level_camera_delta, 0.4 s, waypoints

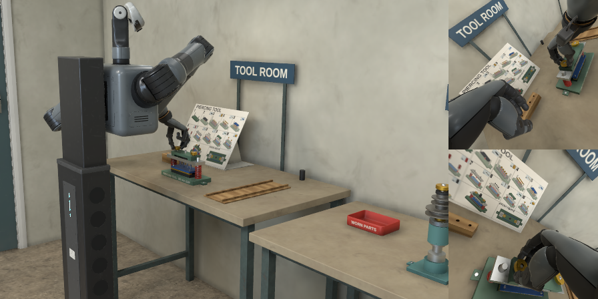R -202 457 2280, -1 100 2, 93 0 36, 21, tips 16 26 124, 25 64 125, 6 63 124, -13 42 57. L -371 377 2446, 0 100 0, -98 0 -21, 18, tips 17 -29 124, 25 -64 125, 6 -64 125, -13 -40 67. Base. Camera 1393, 0 20 98, 100 -1 0

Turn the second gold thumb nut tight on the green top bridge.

R499500499499559500501t499499500i500501500m500501500r500499500 L499500500500500500499t500501500i500500500m500500500r500500500 B500500500
